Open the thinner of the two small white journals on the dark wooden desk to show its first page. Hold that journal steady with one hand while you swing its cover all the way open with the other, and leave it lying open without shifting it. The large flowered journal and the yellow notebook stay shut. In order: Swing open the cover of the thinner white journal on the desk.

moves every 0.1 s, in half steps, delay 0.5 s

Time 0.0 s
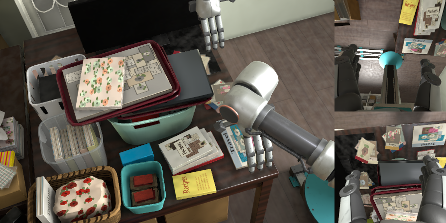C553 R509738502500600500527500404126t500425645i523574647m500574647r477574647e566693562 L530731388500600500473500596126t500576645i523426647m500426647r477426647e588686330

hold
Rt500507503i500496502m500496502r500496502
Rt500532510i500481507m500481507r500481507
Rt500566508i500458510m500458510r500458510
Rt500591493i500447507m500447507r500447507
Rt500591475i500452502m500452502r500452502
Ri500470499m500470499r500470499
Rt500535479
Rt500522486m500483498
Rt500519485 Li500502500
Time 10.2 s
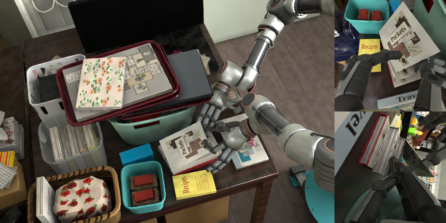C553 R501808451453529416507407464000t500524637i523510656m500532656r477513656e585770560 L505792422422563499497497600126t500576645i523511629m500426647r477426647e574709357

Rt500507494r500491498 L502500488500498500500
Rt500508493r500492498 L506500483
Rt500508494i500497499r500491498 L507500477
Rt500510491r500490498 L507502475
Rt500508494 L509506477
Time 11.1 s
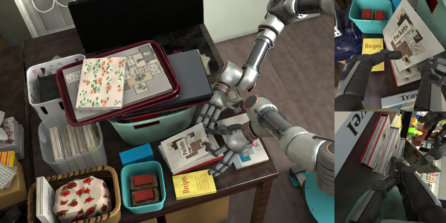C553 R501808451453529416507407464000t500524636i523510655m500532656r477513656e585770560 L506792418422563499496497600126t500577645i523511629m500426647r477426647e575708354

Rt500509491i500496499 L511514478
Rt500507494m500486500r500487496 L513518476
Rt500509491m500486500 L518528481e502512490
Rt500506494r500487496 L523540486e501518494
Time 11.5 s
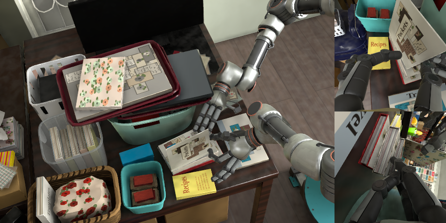C553 R501808451453529416508407464000t500525636i523509655m500532656r477512656e585770560 L508793413422563499496497600126t500577645i523511629m500426647r477426647e576708349

Rt500507494m500482498 L522544492e498528500
Rt500506494i500497500m500483498r500487496 L519544496e498530502
Rt500508493m500486498 L515540499
Ri500498500m500486498r500486496 L512536500
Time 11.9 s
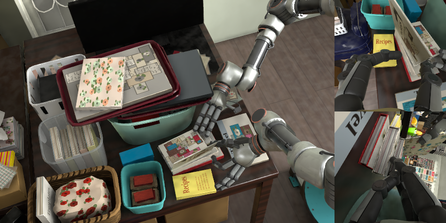C553 R501808451453529416508407464000t500525636i523508655m500533656r477511656e585770560 L511797407422563498496497600126t500576645i523511629m500426647r477426647e577710344

Rt500506495i500499500m500487498 L510528502
Rt500507494m500487499 L509524504
Rt500508493 L511516506
Rt500506494i500501500r500485496 L513510507
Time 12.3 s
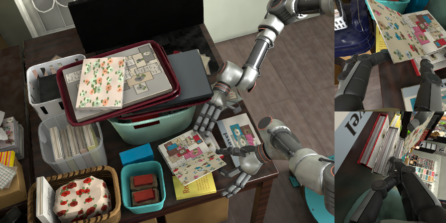C553 R501807451453529416508407464000t500524637i523508655m500532656r477511656e585770560 L516805406422563499496497600126t500576645i523511629m500426647r477426647e577714344

Rt500508493 L516506510
Rt500507494 L518502510
Rt500506495i500500499 L513500507
Rr500486496
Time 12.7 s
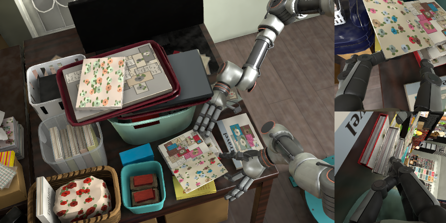C553 R501808451454529416508407464000t500525636i523508656m500532656r477511656e584770560 L518811406422563499496497600126t500576645i523511629m500426647r477426647e577720345

Rt500508494
Rt500506495i500501500
Rm500486498
Rt500507494
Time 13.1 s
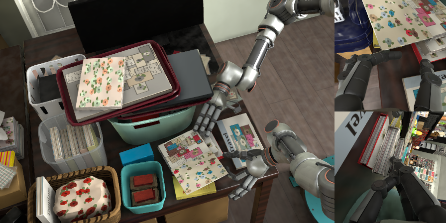C553 R501807451453529416508407464000t500525636i523509656m500533656r477510656e585770560 L522812408422563499496497600126t500576645i523511629m500426647r477426647e576721346

Rt500506495
Rm500487499 L498502502
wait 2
Rt500505494m500486500r500486495
hold
R500502500r500485495 L504498501t500495500i500449520m500505500r500505500
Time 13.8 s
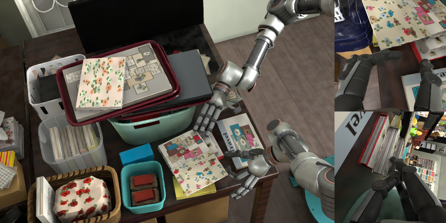C553 R501807451453529416508407464000t500525636i523509655m500532656r477510656e585770560 L522812408422563498496497600126t500576645i523511629m500426647r477426647e576721346

R499492496r500485495 L513494507t500499500i500425520m500500501r500500501
R499482496t500509493r500485495 L526486514t500501500i500425511m500499500r500499500
R500474498m500487498r500487495 L541474519i500457498e496480509
R507472508t500507495m500484497r500490496 L549460518i500478495
R517476518t500507494m500486498r500505502 L551448519i500491498
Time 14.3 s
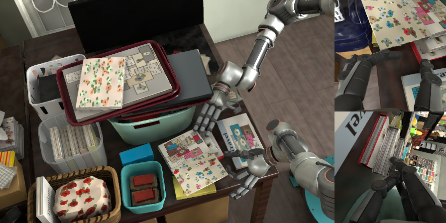C553 R501807451453529416508407464000t500524636i523509655m500532657r477510655e584770560 L522813408422563498496497600126t500576645i523510630m500426647r477426647e576721346

R532482531t500508493m500487499r500512505 L552438517i500495499
R553488548r500513505 L549432512
R569492559t500510491 L545428511
R578492565t500507493r500504501 L541428511e504448501
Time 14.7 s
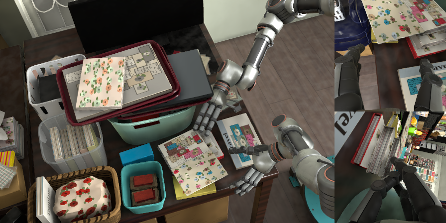C553 R501804450453529417507407463000t500524636i523509655m500532657r477498651e584768561 L528809411422563499496497600126t500575645i523435649m500427647r477427647e576719347

R575492561t500508493 L535432507e505450505
R565496550t500506495 L527442506
R548498536 L520456504
R528498524t500507494 L512470502
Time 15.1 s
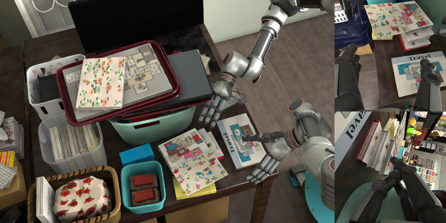C553 R510800459453530417507407463000t500525636i523509655m500532656r477506655e594764571 L540794414422563499496497600126t500576645i523426647m500426647r477426647e576709347

R514500513t500507494 L508482502
Rt500510492m500486498
Rt500507495
hold
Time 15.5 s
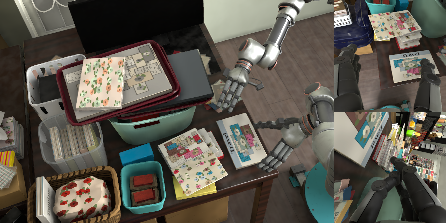C553 R524798470453530417507407463000t500525636i523509655m500533656r477509656e607759578 L547782416422563499496497600126t500576645i523426647m500426647r477426647e577701347

Rt500507495
Rt500505496 L500500500
Rt500506495m500486499
Rt500505495
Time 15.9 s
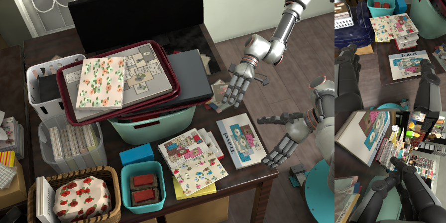C553 R528798473453529417507407463000t500525636i523509655m500533656r477509656e612757581 L549777416422563498496497600126t500576645i523426647m500426647r477426647e578698347

hold
Rm500486500
R502500500t500505494
hold
R500500500t500506495
Rm500486498
Rt500508493
Rt500508493
Rt500507495
Rt500507494
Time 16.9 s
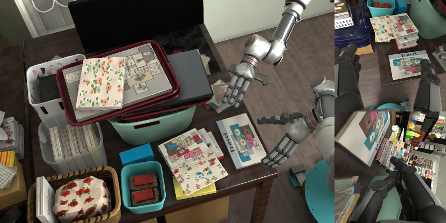C553 R528798474453529417507407463000t500524636i523509655m500533657r477509656e612757581 L549777416422563498496497600126t500576645i523426647m500426647r477426647e578698347

hold
hold
Rt500506495
hold
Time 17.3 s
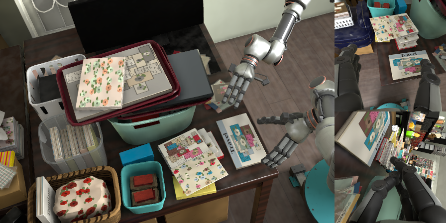C553 R528798473453529417507407463000t500524636i523509655m500532656r477509656e612757581 L549777416422563498496497600126t500576645i523426647m500426647r477426647e578698347

hold
hold
Rt500507494
hold
Rt500506495m500487499
Rt500508493
Rt500507493m500487500
Rt500506494
Rm500486499
Rt500506495
Rm500483498
Rt500508493m500486498
Rm500483497
Rt500508494m500487498
Rt500510492m500487499
Rt500507494
Rt500507494
hold
Rt500505496
Rt500507494
Rt500506495
Rt500506495m500486498
hold
Rm500486498
hold
Rm500486499
Rt500506494
hold
Rm500486500
hold
Rm500486499
Rt500507494m500485498
Rm500482497
Rt500506496m500486498
Rt500506495m500487499
Rt500507494
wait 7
Rt500507495
Rm500486498
hold
Rt500509492m500486499
Rt500506494
hold
hold
Rt500506495
hold
hold
Rt500505495
Rt500506495m500485498
hold
hold
hold
Rm500486499
Rt500506494
hold
Rm500486500
hold
Rm500486499
Rm500485498
Rt500506495m500482497
Rm500485498
Rt500505496m500487499
Rt500506495m500487499
Rt500507494
Rt500508493
Rt500505495
hold
hold
hold
Rt500506496
hold
Rt500508495
Rt500507494
Rt500506494
Rt500506494m500486499
hold
hold
hold
Rt500506495
hold
hold
Rt500506496m500486498
Rt500505496
hold
Rt500506495m500486499
Rt500505495
Rm500486500
hold
hold
Rm500482497
Rm500485498
Rt500506495m500487499
Rm500487499
Rt500506495
hold
hold
hold
hold
hold
hold
Rt500506496m500486498
hold
Rt500506495
Rm500486499
Rt500505495
Rt500505495
Rm500486500
Rt500505494
hold
Rt500506495m500483498
Rm500484498
Rt500508494m500487498
hold
hold
Rt500507495
Rt500506495
Rt500507494
hold
Rt500507495
hold
hold
Rt500507494
Rt500506494
Rm500486499
done
